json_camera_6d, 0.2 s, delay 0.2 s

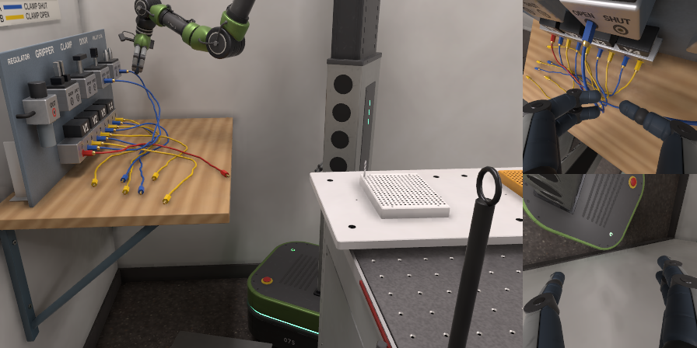R 311 9 1920, -39 84 36, -92 -34 -21, 126, tips 0 -75 146, 12 74 147, -12 74 147. L -458 -373 1626, -16 98 -7, -30 2 95, 22, tips 0 20 130, 12 -19 131, -12 -19 131. Base. Camera 1346, -1 -93 -37
{"right": {"position": [0.311, 0.009, 1.920], "rotation": [0.051, 0.416, -0.908, -0.918, -0.339, -0.207], "gripper": 0.126, "thumb": [0.000, -0.075, 0.146], "index": [0.012, 0.074, 0.147], "middle": [-0.012, 0.074, 0.147]}, "left": {"position": [-0.458, -0.373, 1.626], "rotation": [-0.940, -0.174, -0.295, -0.302, 0.017, 0.953], "gripper": 0.022, "thumb": [0.000, 0.020, 0.130], "index": [0.012, -0.019, 0.131], "middle": [-0.012, -0.019, 0.131]}, "base": [0.000, 0.000, 0.000]}

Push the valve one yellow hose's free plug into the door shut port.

{"right": {"position": [0.311, 0.009, 1.921], "rotation": [0.051, 0.417, -0.907, -0.918, -0.339, -0.208], "gripper": 0.126, "thumb": [0.000, -0.075, 0.146], "index": [0.012, 0.074, 0.147], "middle": [-0.012, 0.074, 0.147]}, "left": {"position": [-0.413, -0.315, 1.539], "rotation": [-0.887, -0.142, -0.439, -0.444, 0.007, 0.896], "gripper": 0.023, "thumb": [0.000, 0.020, 0.130], "index": [0.012, -0.019, 0.131], "middle": [-0.012, -0.019, 0.131]}, "base": [0.000, 0.000, 0.000]}
